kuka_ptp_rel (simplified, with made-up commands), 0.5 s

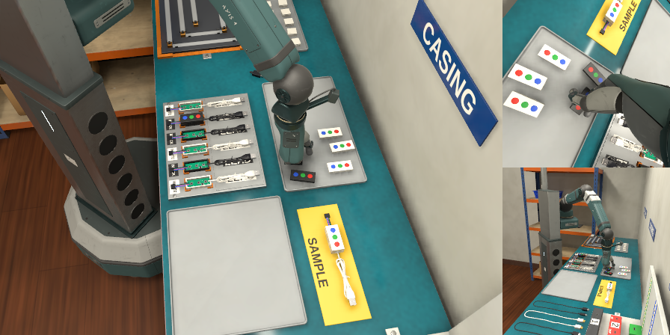R joints 90 62 75 43 60, 100 -582 22, 52 30 -80, -69 -40 -60, 0, tips 54 58 109, 21 42 63, 5 46 118. Torso joints 682. Base. Camera -467 -866 846, 46 33 -82, 57 -82 -1

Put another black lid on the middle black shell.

PTP_REL {A1 -0.06, A2 0.84, A3 -0.43, A4 -0.40, A5 0.06}
SET_thumb({thumb_x -6.1, thumb_y 4.5, thumb_z -0.2})
